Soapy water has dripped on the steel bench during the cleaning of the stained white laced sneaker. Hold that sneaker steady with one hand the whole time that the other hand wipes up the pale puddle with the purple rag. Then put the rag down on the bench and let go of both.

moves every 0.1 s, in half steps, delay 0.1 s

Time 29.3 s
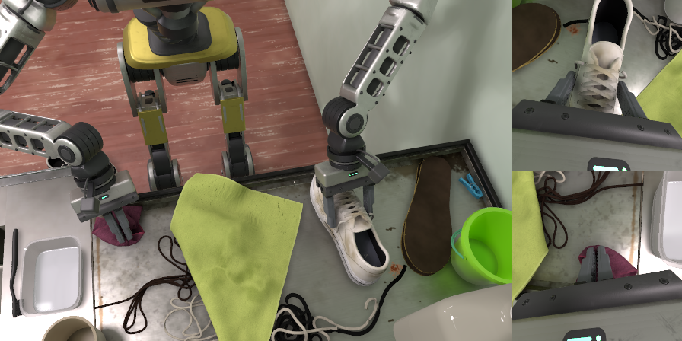C563 R443711317523583450409500458005e367681373 L556702324517582445405500470069e578617405

R470506457
R492506461
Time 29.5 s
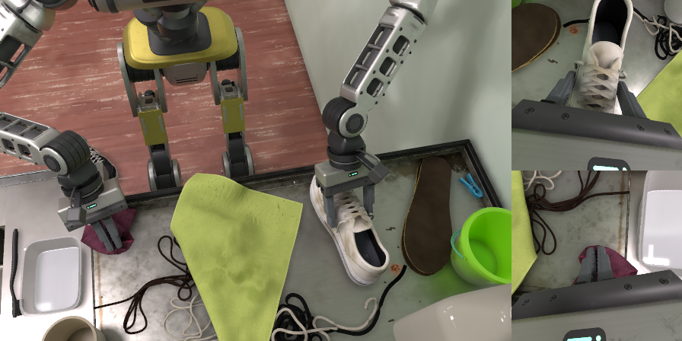C563 R439711312523584450409500458005e365679374 L556702324517582445405500470069e578617405

R515506471
R535506487
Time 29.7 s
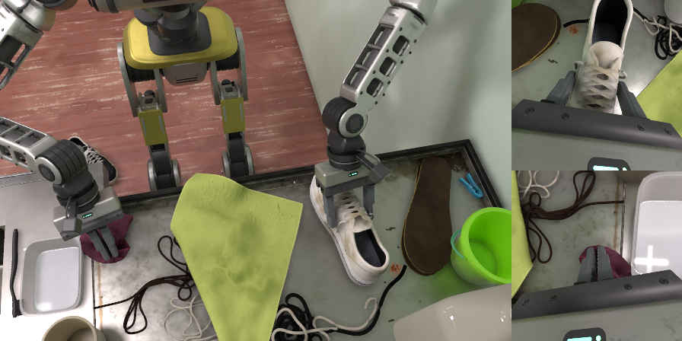C563 R439711308523584450409500458005e365679373 L556702324517582445405500470069e578617405

R548506504
R556506523
